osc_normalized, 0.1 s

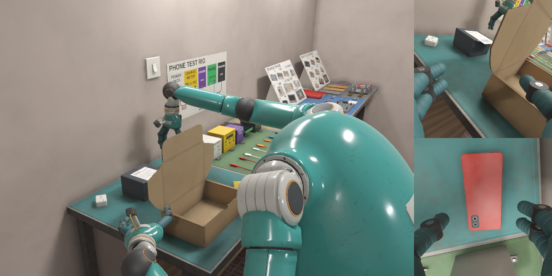R 675 -231 91, 3 3 -100, 98 -19 2, 83, tips 0 -51 145, 12 50 147, -12 50 147. L 399 219 112, 61 -78 -15, -72 -63 29, 90, tips 0 54 145, 12 -53 147, -12 -53 147. Base. Camera -161 790 630, 51 -78 -35, -84 -54 -1

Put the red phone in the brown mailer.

[0.006, 0.003, 0.005, 0.000, 0.000, 0.000, -0.33, 0.000, 0.000, 0.000, 0.000, 0.000, 0.000, 0.000, 0.000, 0.000, 0.000, 0.000, 0.000, 0.000, 0.000, 0.000, -0.43, 0.000, 0.000, 0.000, 0.000, 0.000, 0.000, 0.000, 0.000, 0.000, 0.000, 0.000, 0.000]
